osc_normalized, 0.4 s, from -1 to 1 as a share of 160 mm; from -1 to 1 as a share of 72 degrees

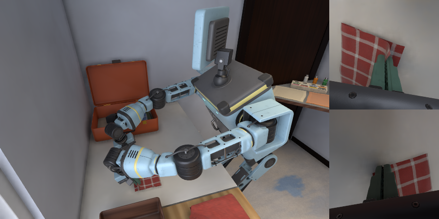R 587 -102 26, -36 -21 -91, -93 0 37, 2. L 586 130 27, -37 -8 -93, 93 0 -37, 2. Base. Camera 584 747 773, -20 -84 -50, -97 25 -3

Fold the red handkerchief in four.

[0.000, 0.000, 0.000, 0.000, 0.000, 0.000, 0.57, 0.001, -0.001, -0.002, 0.000, 0.000, 0.000, 0.57, 0.000, 0.000, 0.000]
